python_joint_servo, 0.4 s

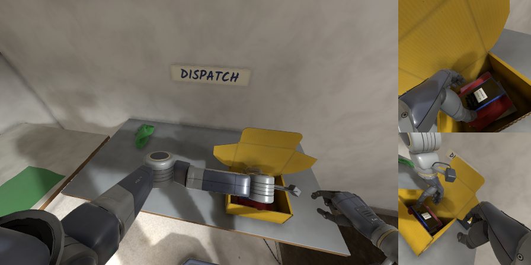R joints 76 5 -14 121 67 -99 -54, 368 -334 202, 44 18 -88, 82 33 47, 14, tips 14 27 124, 15 68 125, 6 43 74, -10 40 66, -21 39 60. L joints -10 63 -85 80 25 -83 90, 447 -161 109, 1 -10 -100, -100 6 -2, 77, tips 15 -1 124, 21 -93 126, 4 -93 125, -12 -93 122, -28 -94 107. Torso joints 620. Base. Head 10 42. Camera 115 13 688, 73 13 -67, 17 -98 0
right.servo_j([1.328, 0.089, -0.244, 2.113, 1.175, -1.730, -0.949])
right.gripper.move(0.014)
right.move_thumb(0.014, 0.027, 0.124)
right.move_index(0.015, 0.068, 0.125)
right.move_middle(0.006, 0.043, 0.074)
right.move_ring(-0.010, 0.040, 0.066)
right.move_little(-0.021, 0.039, 0.060)
left.servo_j([-0.181, 1.097, -1.478, 1.405, 0.430, -1.454, 1.572])
left.gripper.move(0.077)
left.move_thumb(0.015, -0.001, 0.124)
left.move_index(0.021, -0.093, 0.126)
left.move_middle(0.004, -0.093, 0.125)
left.move_ring(-0.012, -0.093, 0.122)
left.move_little(-0.028, -0.094, 0.107)
torso.move(0.620)
base.move(0.000, 0.000, 0.000)
head.move(0.175, 0.735)

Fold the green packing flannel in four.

right.servo_j([1.328, 0.090, -0.244, 2.114, 1.176, -1.731, -0.947])
right.move_thumb(0.015, 0.027, 0.124)
right.move_index(0.015, 0.067, 0.125)
right.move_middle(0.007, 0.043, 0.074)
right.move_ring(-0.010, 0.040, 0.065)
left.servo_j([-0.148, 1.169, -1.420, 1.524, 0.499, -1.578, 1.543])
